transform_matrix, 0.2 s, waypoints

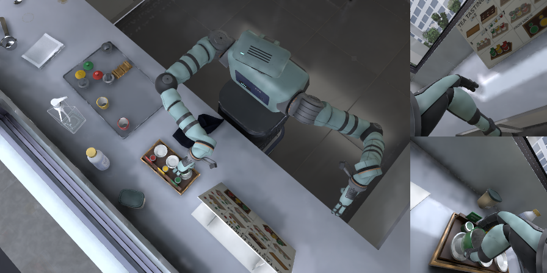R 568 27 81, 0 0 -100, 94 -34 -1, 42, tips 13 13 104, 18 67 105, 3 69 105. L 253 564 144, 0 -1 -100, -94 -34 0, 81, tips 13 10 103, 18 -89 104, 3 -89 105. Base. Camera 781 306 1479, -26 -22 -94, -68 73 2
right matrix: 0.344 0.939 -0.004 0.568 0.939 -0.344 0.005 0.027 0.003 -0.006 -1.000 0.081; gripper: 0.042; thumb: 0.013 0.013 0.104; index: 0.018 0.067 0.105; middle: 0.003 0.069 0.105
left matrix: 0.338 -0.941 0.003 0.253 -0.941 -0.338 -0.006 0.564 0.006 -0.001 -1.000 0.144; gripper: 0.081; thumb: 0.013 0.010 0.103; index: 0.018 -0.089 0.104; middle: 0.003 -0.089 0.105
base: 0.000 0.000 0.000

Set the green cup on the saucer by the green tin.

right matrix: 0.353 0.936 0.005 0.569 0.936 -0.353 -0.002 0.027 -0.001 0.005 -1.000 0.079; gripper: 0.028; thumb: 0.013 0.023 0.103; index: 0.018 0.061 0.104; middle: 0.003 0.063 0.104
left matrix: 0.336 -0.942 0.003 0.253 -0.942 -0.336 0.001 0.564 0.000 -0.003 -1.000 0.144
base: 0.000 0.001 0.000
